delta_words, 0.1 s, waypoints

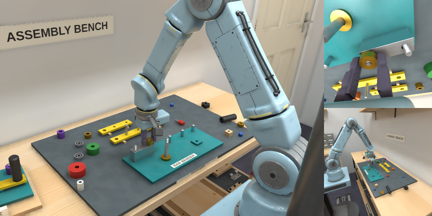R -24 542 851, -1 100 1, -80 0 -60, 27. Base. Camera 622, 2 44 90, 100 -5 0

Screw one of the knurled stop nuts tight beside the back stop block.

R left 1 near 2 tipaway 0 close 12 B500500500
